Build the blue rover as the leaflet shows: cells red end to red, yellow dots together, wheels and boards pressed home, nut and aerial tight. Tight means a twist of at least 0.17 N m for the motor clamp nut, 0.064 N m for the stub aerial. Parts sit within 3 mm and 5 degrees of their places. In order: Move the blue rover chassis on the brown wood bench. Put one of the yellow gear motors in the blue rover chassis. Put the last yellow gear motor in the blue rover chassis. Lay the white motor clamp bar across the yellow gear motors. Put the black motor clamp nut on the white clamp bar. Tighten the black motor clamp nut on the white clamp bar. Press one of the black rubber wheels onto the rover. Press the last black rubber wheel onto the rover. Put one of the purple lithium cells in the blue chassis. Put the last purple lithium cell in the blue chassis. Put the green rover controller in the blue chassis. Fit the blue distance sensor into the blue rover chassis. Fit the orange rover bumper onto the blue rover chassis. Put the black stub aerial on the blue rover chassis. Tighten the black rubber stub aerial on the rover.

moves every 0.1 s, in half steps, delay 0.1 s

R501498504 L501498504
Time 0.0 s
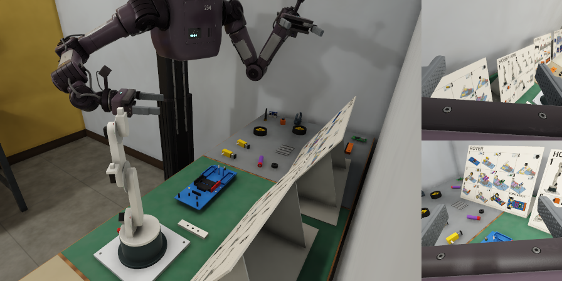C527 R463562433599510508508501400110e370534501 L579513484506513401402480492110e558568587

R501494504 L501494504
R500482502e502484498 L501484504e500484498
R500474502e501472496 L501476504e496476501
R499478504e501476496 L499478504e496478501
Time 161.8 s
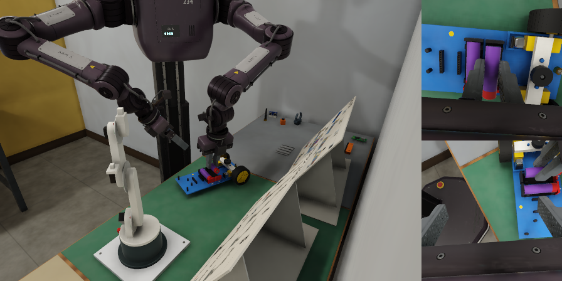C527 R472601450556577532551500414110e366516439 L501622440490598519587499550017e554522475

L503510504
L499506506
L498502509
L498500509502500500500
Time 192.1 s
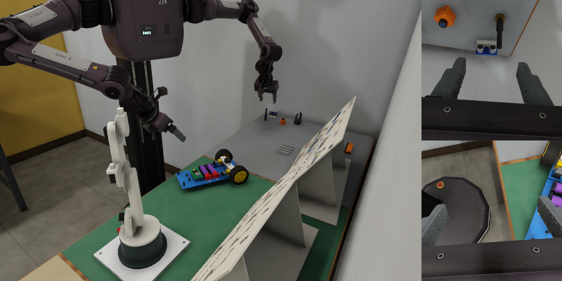C527 R465601461543576548575500434110e369516418 L575606573525587543413501550062e544501600

hold
hold
hold
hold
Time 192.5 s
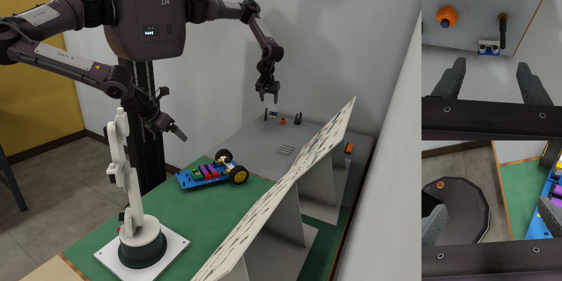C527 R466601462543577548575500434110e368516418 L576606574525587543413500550062e544500600

hold
hold
L507508517
L517520535
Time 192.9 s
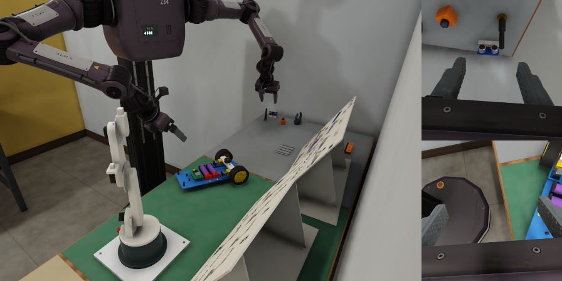C527 R466601462543577548575500434110e368516418 L576606573525587543413500550062e544501600

L529540554
L534554563
L528550552
L519534533500500500500
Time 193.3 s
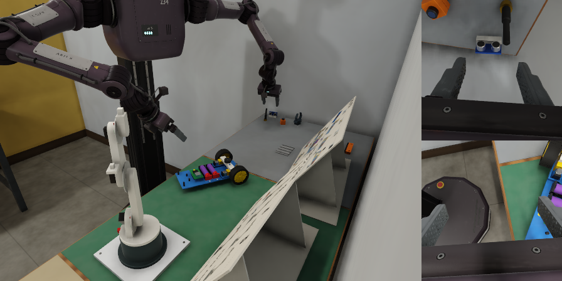C527 R466601462543577548575500434110e368516418 L582615584525587543413500550062e543501602

L507516517
hold
hold
hold
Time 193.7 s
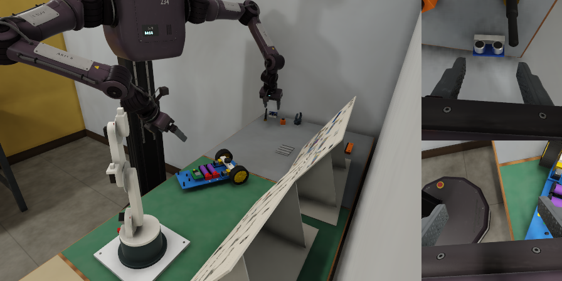C527 R466601462543577548575500434110e368516418 L585620589525587544413500550062e544502601

L505514503498496500500
L512530508498492500500
L513536514500492498500
L511536514500494498500
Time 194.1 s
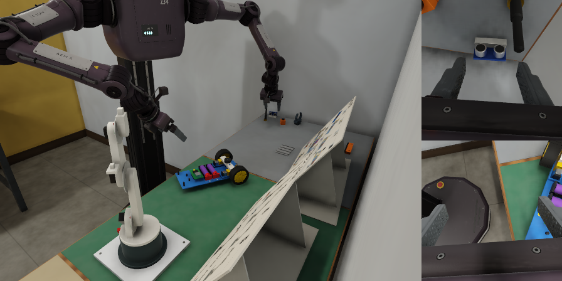C527 R466601462543577548575500434110e368516418 L586623590523587544412500547062e545503598

L507532515500496500500
L505524513
L500512510
L498502502
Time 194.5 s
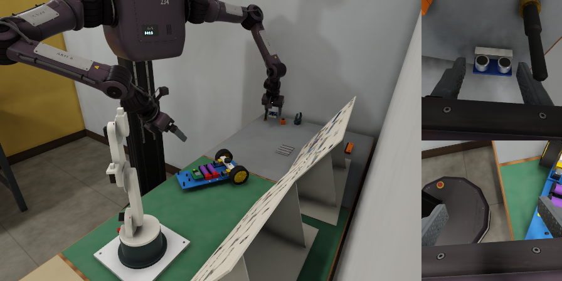C527 R466601462543577548575500434110e368516418 L588631593522587545410500544062e548507594

L498498500
L498498500500500500474
hold
hold
hold
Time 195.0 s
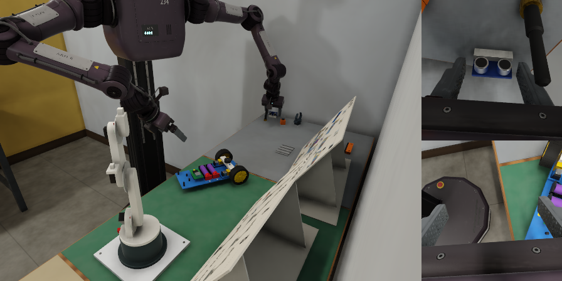C527 R466601462543577548575500434110e368516418 L588631593522587544410500544061e548507594

hold
hold
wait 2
L498476500
L496450499
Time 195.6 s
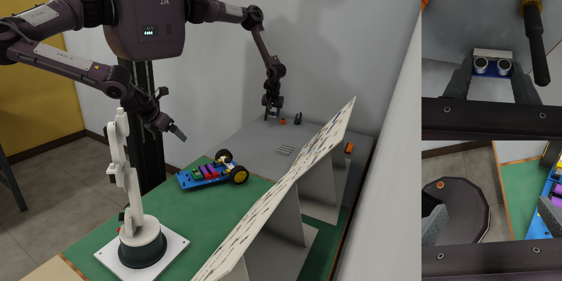C527 R466601462543577548575500434110e368516418 L588631593522587544410500544045e548507594

L486424489500508498500
L471408475500514500500
L449414455500518500500
L433432438500522500500
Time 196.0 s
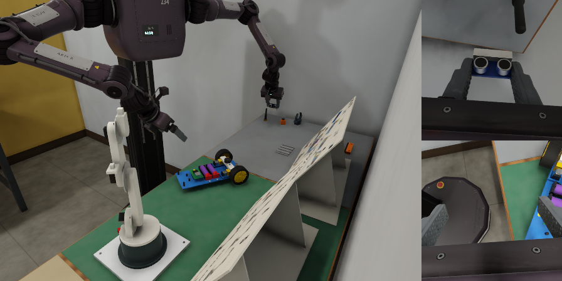C527 R466601462543577548575500434110e368516418 L585616590525587543413501549045e542500604

L422452425500526500500
L418468422502526500500
L418482422502526500500
L422492425502524500500
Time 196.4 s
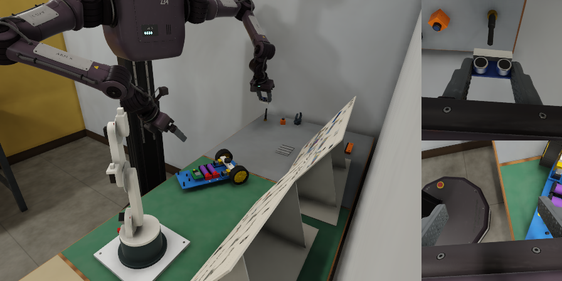C527 R466601462543577548575500434110e368516418 L570605575533587537424501564045e539498607

L438504445502522500500
L461514467502518500500
L479510486
L491502496
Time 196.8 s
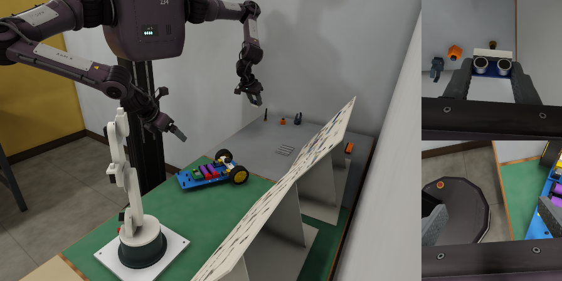C527 R466601461543577548575500434110e368516418 L557605562539586533435500576045e545503598

hold
hold
hold
B501496498
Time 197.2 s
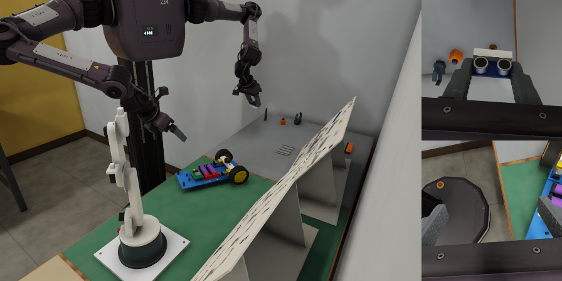C527 R466601462543577548575500434110e368516418 L556606561539586532436500577045e546503597

B504488495
B506479492
B508471489
B511463486
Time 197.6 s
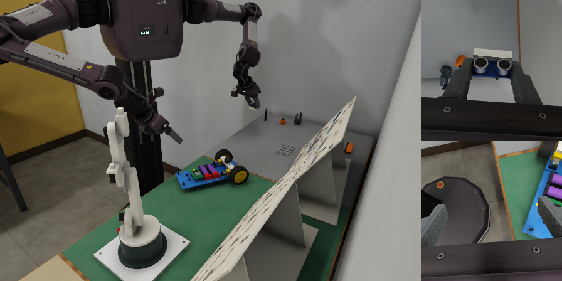C527 R461601456543577547574500432110e364516415 L553606554539587531437500578045e544503591

B513456483
B514451481
B515446479
B517441477
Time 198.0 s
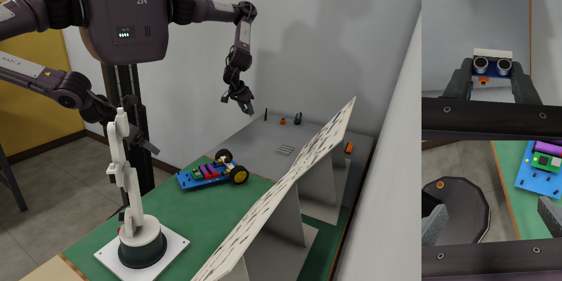C527 R444601436546577545570500428110e347516402 L542606529541586529442500581045e536503569

B518438476
B518435475
B518434475
B518434475
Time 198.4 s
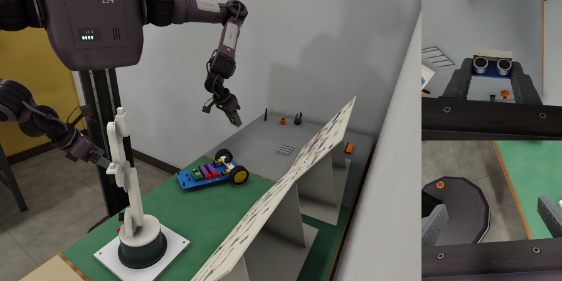C527 R420601412549577541564500423110e321516385 L524606497543586526448500585045e522503538

B518435475
B517438475
B516441477
B515446479
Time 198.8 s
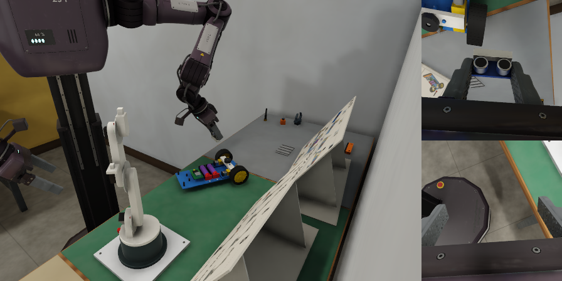C527 R393601389552577537558500419110e292516370 L503606466545586523455500589045e504503507

B515451481
B513457483
B510463486
B508471489
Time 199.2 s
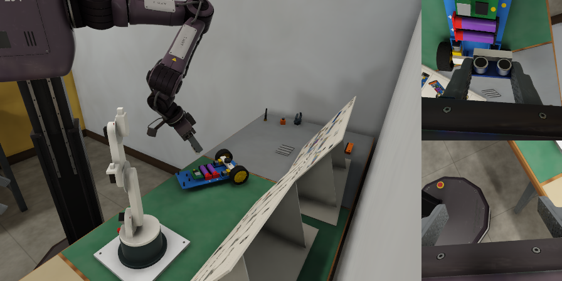C527 R372601373555576534553500415110e269516359 L487605443547586520460500592045e489503483

B506479492
L503502506498502500500 B504488495
hold
hold
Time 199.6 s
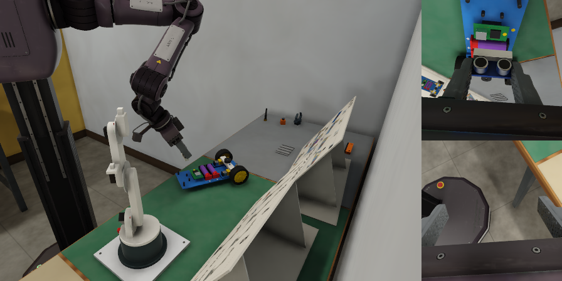C527 R364601367555576533551500414110e258516355 L480605435547586519462501593045e481503474

hold
hold
hold
L496500499
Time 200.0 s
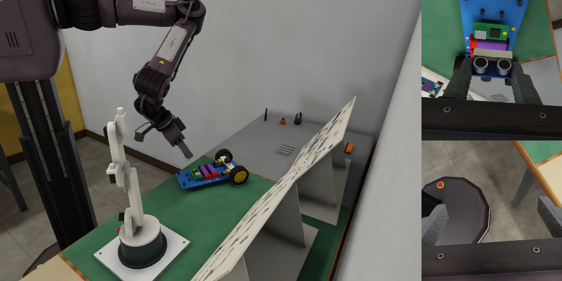C527 R365601368555577533551500414110e259516355 L481606436547586518462501593045e482503474

L498514500
L500530500
L500550498
L500562498
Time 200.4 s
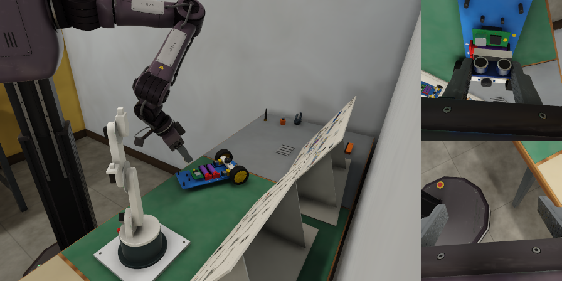C527 R364601367555577533551500414110e259516355 L481611435547586518462501593045e482504472

L500552498
L500534498500500500500
L498516500
hold
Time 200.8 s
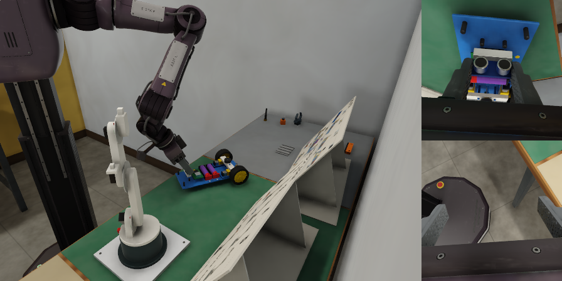C527 R365601367555577533551500414110e259516355 L481621435547586519462500593045e482509466

hold
L498498500
hold
L500504500
L500508502
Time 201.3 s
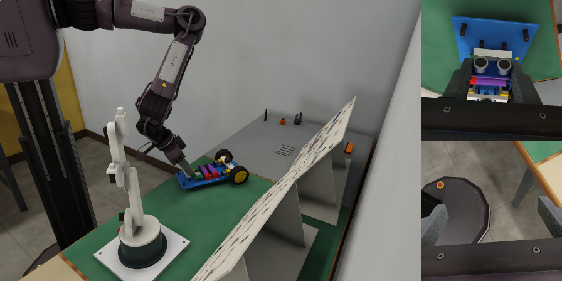C527 R364601368555577533551500414110e259516355 L481621435547586519462500593045e482510466

L498508502
L498508502
L500510502
L500510502
